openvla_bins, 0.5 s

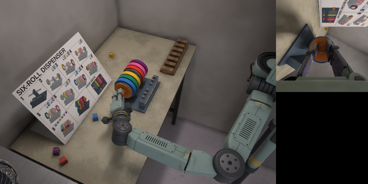R -81 18 1016, -9 -52 85, -47 -73 -50, 26. Base. Camera 864, -1 -67 -74

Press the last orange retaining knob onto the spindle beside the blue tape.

131 123 132 128 128 128 0 128 128 128
